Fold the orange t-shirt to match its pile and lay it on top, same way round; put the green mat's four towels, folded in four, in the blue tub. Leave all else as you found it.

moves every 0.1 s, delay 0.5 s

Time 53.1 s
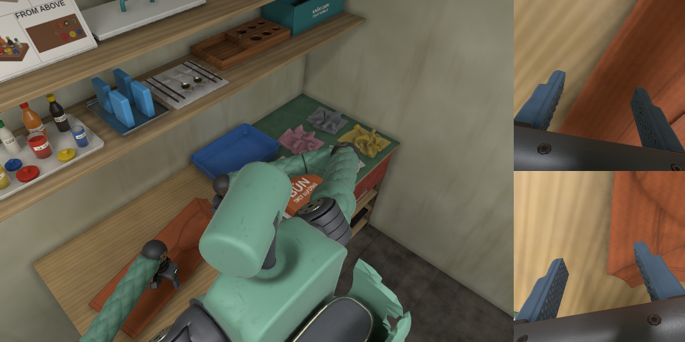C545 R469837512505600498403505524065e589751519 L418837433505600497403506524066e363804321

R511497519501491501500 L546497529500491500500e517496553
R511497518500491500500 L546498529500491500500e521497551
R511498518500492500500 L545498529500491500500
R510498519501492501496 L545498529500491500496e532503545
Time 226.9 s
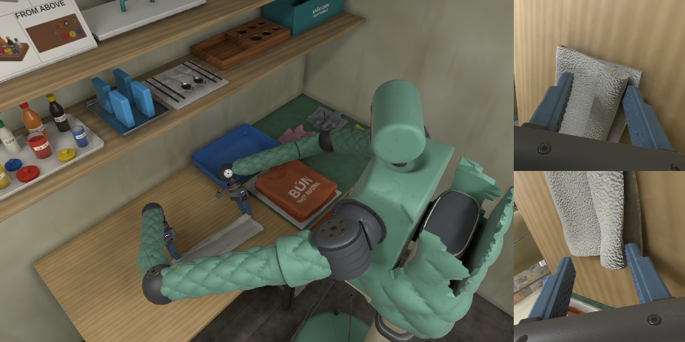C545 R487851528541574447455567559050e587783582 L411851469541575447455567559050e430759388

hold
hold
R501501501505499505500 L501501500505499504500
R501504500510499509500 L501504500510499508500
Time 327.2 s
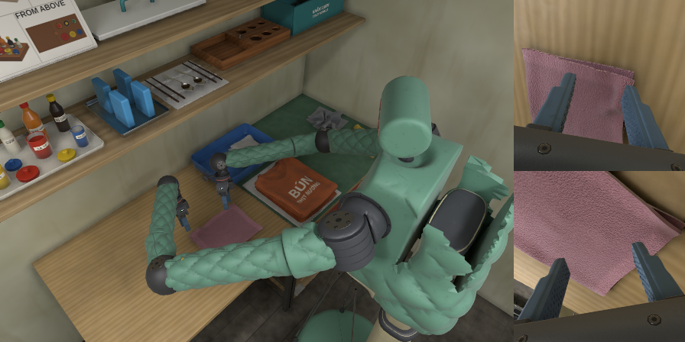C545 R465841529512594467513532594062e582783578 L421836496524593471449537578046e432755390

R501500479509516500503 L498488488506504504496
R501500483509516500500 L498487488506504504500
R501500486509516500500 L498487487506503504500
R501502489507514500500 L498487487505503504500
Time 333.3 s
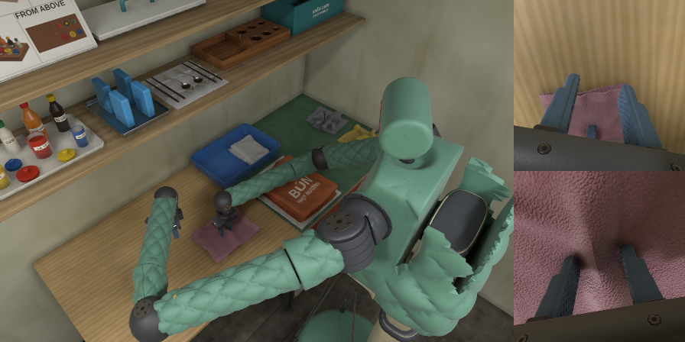C545 R463860508500600501573500569041e577795564 L415819477500600500461500592039e433742353

R502503500
hold
R502503500500501500493
hold
hold
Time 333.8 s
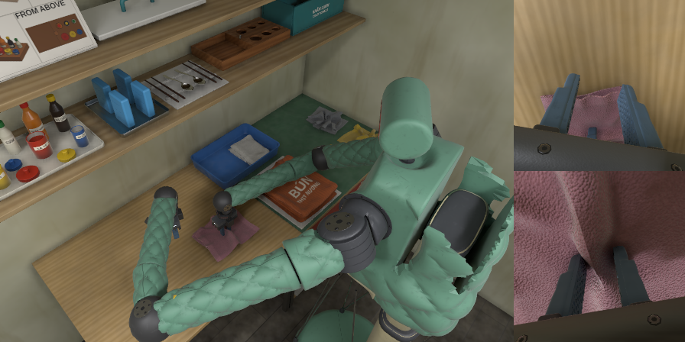C545 R463860508500600501572500569028e577795564 L415819477500600500461500592039e433742353

hold
R502503500500500500491
hold
R502503500
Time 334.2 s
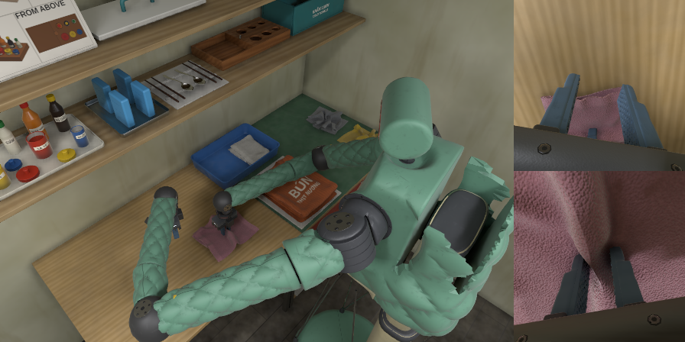C545 R463860508500600501573500568022e577795564 L415819477500600500461500592039e433742353

hold
R502503500500500500492
hold
R502502500500500500497
hold
R502503500500500500494
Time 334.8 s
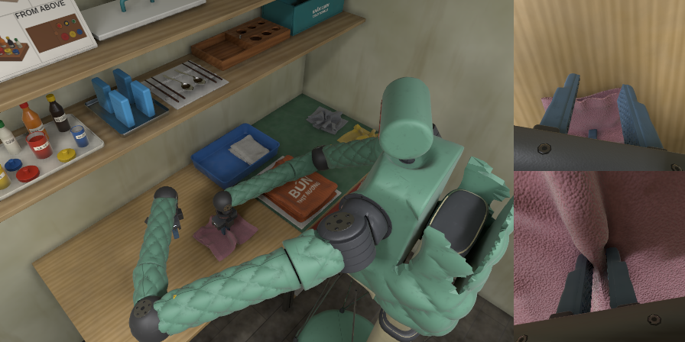C545 R463860508500600501573500568015e577795564 L415819477500600500461500592039e433742353

hold
R502503500500500500494
R502503500500500500494
R502503500500499500495
hold
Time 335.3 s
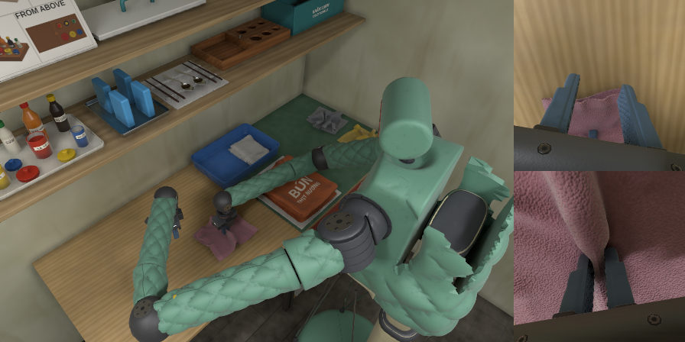C545 R463860508500600501573500568012e577795564 L415819477500600500461500592039e433742353

hold
hold
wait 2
R501497500
R501495500
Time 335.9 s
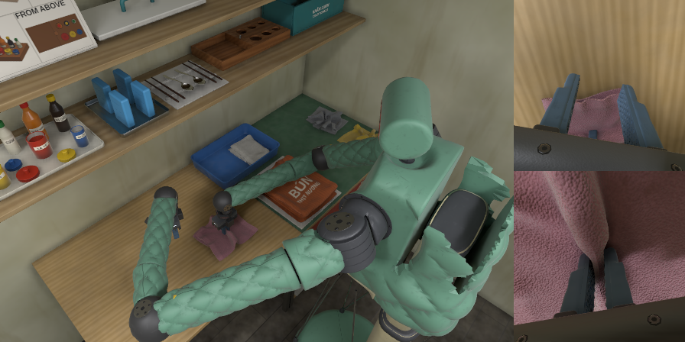C545 R463860508500600501572500569011e577795564 L415819477500600500461500592039e433742353

R502490500
R502481500
R502473501499500500500
R501468501
R501467501
R501467501e490488505
R502468502e490487505
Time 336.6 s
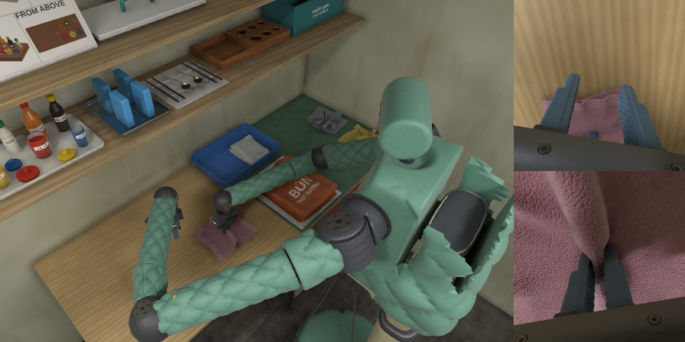C545 R463857508500600501572500569011e577794565 L415819477500600500461500592039e433742353

R501468502e491488504
R502467501e491489503
R502467500e490490503
R501467501e490489503
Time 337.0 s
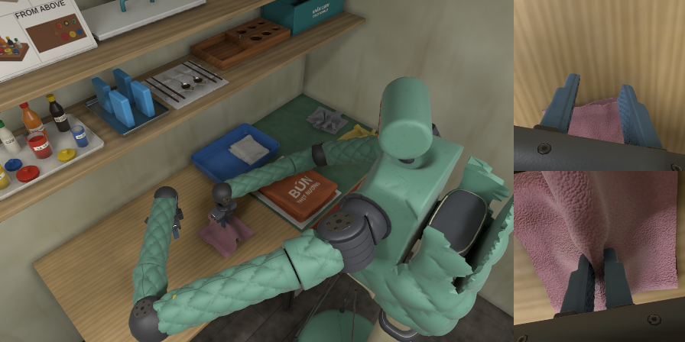C545 R463844508500600500572500569011e575790568 L415819477500600500461500592039e433742353

R501468501
R502472501500500499500
R502476501
R501483501
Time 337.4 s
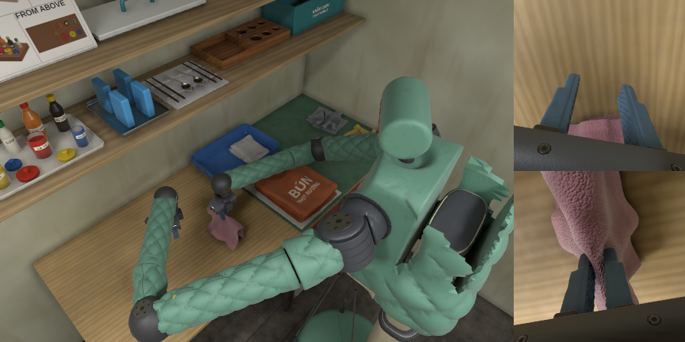C545 R464831509500600500572500569011e574785571 L415819477500600500461500592039e433742353

R501490501
R502495500
hold
hold
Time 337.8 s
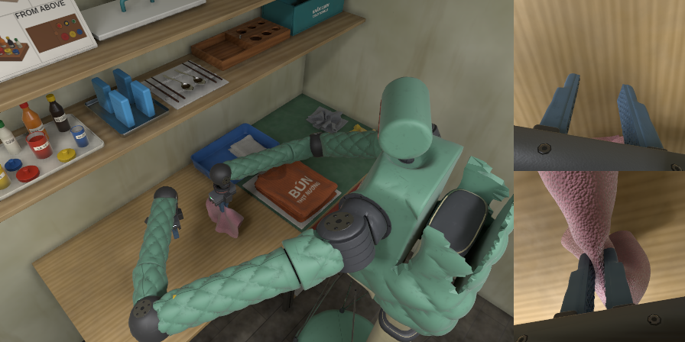C545 R464819509500600500572500569011e571781573 L415819477500600500461500592039e433742353

hold
hold
hold
R501498500
